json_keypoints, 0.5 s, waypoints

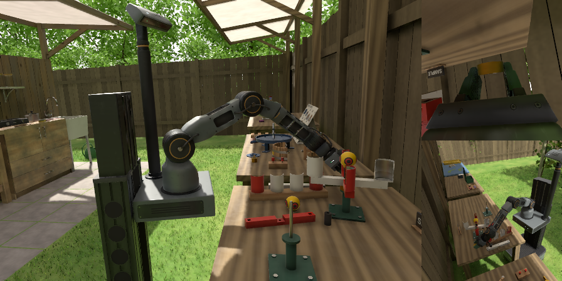R 746 26 86, 64 -36 -68, 49 87 1, 43. Base. Camera 124 -1038 468, 6 98 -19, 100 -7 -5
{"arm": {"points": [668.6, 68.9, 167.5, 730.3, -1.4, 86.0, 761.4, 53.2, 86.6]}, "base": [0.0, 0.0, 0.000]}

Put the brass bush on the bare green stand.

{"arm": {"points": [572.4, 110.6, 258.1, 619.6, 31.6, 176.7, 655.6, 70.7, 176.8]}}
